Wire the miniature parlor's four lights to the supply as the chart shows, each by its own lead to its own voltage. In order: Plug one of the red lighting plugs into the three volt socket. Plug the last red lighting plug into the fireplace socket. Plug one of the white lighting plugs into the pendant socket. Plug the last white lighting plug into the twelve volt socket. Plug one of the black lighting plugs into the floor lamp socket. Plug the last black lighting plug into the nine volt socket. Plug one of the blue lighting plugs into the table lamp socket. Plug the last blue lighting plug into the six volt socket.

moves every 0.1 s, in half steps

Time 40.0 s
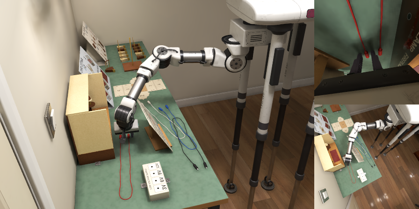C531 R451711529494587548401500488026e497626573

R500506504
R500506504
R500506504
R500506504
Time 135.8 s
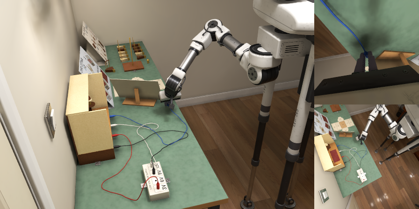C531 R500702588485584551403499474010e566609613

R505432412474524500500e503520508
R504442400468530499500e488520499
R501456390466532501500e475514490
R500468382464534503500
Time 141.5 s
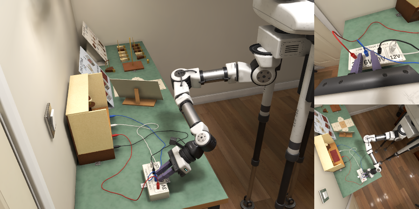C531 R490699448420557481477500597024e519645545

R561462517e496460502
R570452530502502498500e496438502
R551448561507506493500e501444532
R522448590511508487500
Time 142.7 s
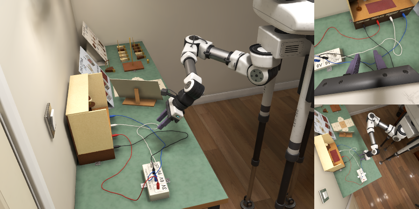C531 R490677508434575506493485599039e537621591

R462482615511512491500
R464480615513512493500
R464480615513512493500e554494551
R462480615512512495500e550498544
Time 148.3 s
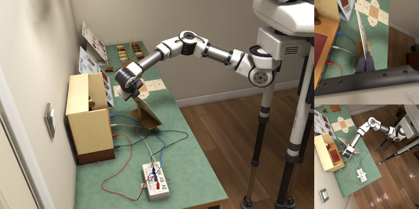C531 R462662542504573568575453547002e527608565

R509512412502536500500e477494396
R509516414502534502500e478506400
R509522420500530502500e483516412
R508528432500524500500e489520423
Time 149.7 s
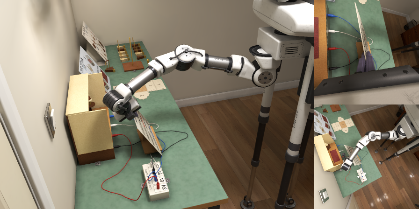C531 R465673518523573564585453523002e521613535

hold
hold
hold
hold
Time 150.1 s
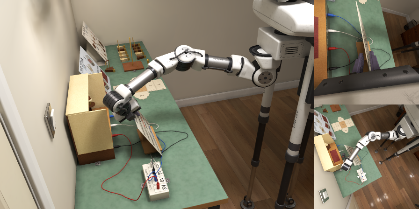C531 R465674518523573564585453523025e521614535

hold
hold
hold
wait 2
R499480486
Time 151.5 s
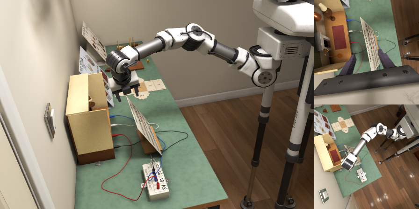C531 R461640505498589545596489527072e530592536

R494452499484502523540e511482555
R496474500491502515530e505496535
R498488500496500506500e501504516
Re499504506
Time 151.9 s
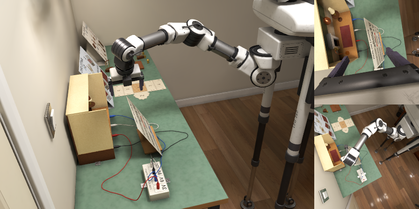C531 R461634505490591539596499527110e531590544

R500500500500500500500
R500500500
hold
hold
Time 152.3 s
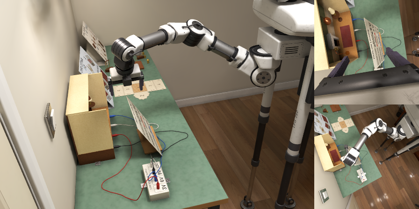C531 R461634505490591539596500527110e531590544

hold
hold
hold
hold
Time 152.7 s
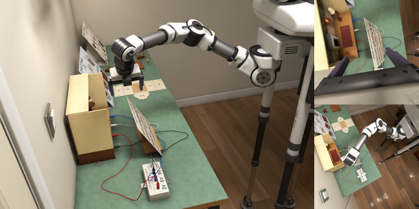C531 R461634505490591540596499527110e531590544

done
